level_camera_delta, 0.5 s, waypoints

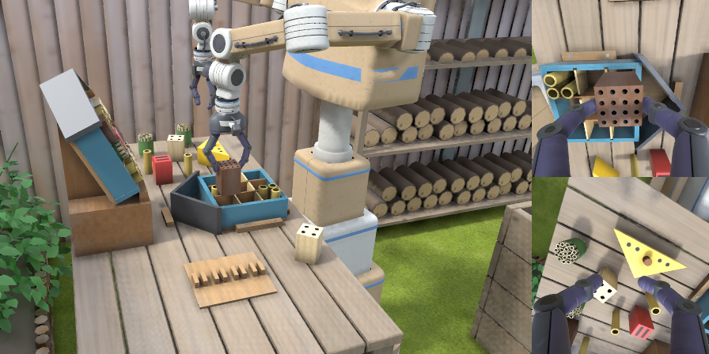R -187 523 1622, 0 100 1, 71 1 -70, 42, tips 0 -29 146, 0 29 146. L -76 540 1174, 1 100 0, -93 1 -36, 46, tips 0 31 146, 0 -32 146. Base. Camera 715, 2 44 90, 100 -4 0

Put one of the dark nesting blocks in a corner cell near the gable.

R500500499500500500499t500500500i500500500 L496500504500500501485t500485497i500522495 B500500500
